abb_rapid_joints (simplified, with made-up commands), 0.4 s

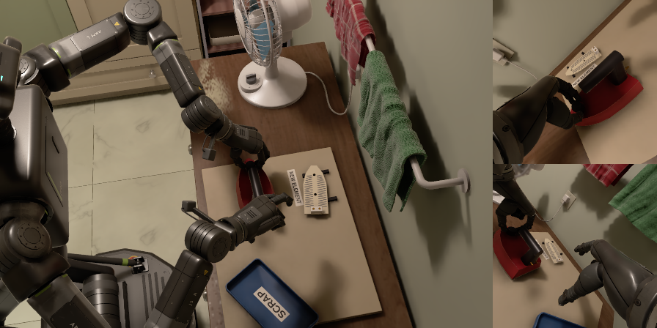R joints 45 50 -37 117 50 -56 20, 524 -166 162, 33 19 -92, 79 47 38, 96, tips 15 -12 123, 24 105 124, 6 106 125, -10 40 66, -22 39 60. L joints 94 29 -105 104 51 -64 78, 517 53 79, 0 0 -100, -99 17 0, 22, tips 15 -29 124, 24 -64 125, 6 -66 125, -10 -41 61, -21 -40 55. Torso joints 286. Camera 422 -836 1343, 6 58 -82, 98 -19 -6
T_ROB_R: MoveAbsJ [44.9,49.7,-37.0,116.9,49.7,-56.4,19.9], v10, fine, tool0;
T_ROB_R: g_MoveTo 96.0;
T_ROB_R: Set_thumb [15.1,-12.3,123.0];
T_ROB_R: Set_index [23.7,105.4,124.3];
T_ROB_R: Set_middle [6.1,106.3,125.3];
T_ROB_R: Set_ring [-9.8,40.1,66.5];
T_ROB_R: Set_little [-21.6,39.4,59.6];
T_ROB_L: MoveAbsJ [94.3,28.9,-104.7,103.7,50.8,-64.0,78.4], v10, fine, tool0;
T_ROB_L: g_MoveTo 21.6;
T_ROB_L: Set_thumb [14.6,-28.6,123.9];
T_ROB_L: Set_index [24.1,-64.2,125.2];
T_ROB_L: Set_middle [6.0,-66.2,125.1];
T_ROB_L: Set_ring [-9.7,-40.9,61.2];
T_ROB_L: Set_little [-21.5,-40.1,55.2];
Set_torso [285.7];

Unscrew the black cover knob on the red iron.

T_ROB_R: MoveAbsJ [44.9,49.6,-37.1,116.9,49.6,-56.4,20.0], v10, fine, tool0;
T_ROB_R: Set_thumb [14.9,-12.0,123.1];
T_ROB_R: Set_index [23.1,105.6,124.3];
T_ROB_R: Set_middle [6.0,106.3,125.3];
T_ROB_R: Set_ring [-9.7,40.1,66.6];
T_ROB_R: Set_little [-21.4,39.5,59.5];
T_ROB_L: MoveAbsJ [92.7,22.7,-102.5,101.1,50.0,-80.9,98.2], v80, fine, tool0;
T_ROB_L: g_MoveTo 6.2;
T_ROB_L: Set_thumb [15.5,-32.6,122.9];
T_ROB_L: Set_index [23.1,-60.6,124.2];
T_ROB_L: Set_middle [6.0,-62.8,123.9];
T_ROB_L: Set_ring [-9.7,-42.1,59.5];
T_ROB_L: Set_little [-21.5,-40.2,54.2];
